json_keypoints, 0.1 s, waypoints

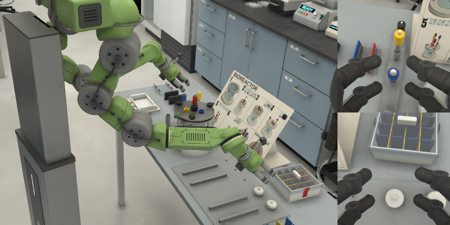R 531 -427 105, 66 -6 -75, -10 -100 0, 50, tips 19 -33 147, 18 33 147, -18 33 146, -18 -33 147. L 585 146 209, 65 -3 -76, -5 -100 0, 29, tips 19 22 146, 18 -23 147, -18 -22 147, -18 22 146. Base. Camera -481 -1223 1033, 51 71 -49, 82 -57 3
{"right": {"points": [451.2, -419.4, 194.8, 534.2, -392.2, 105.5, 527.3, -461.7, 105.2], "thumb": [18.8, -33.0, 146.8], "index": [18.4, 32.8, 146.7], "middle": [-18.4, 32.5, 146.3], "ring": [-18.4, -32.8, 147.0]}, "left": {"points": [507.3, 149.0, 300.3, 583.8, 121.3, 208.8, 586.0, 169.8, 208.9], "thumb": [18.9, 22.0, 146.1], "index": [18.4, -22.6, 146.7], "middle": [-18.4, -22.1, 146.5], "ring": [-18.4, 22.4, 146.5]}, "base": [0.0, 0.0, 0.000]}

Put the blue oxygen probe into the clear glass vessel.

{"right": {"points": [451.2, -419.5, 194.7, 534.2, -392.3, 105.3, 527.3, -461.7, 105.0], "index": [18.4, 33.6, 146.3], "middle": [-18.4, 32.1, 146.4], "ring": [-18.4, -32.6, 147.0]}, "left": {"points": [507.3, 149.1, 300.4, 583.9, 121.7, 209.0, 586.1, 169.7, 209.1], "thumb": [18.9, 21.4, 145.4], "index": [18.4, -22.4, 145.8], "middle": [-18.4, -22.4, 146.6], "ring": [-18.4, 22.7, 147.0]}, "base": [0.2, 0.2, 0.000]}
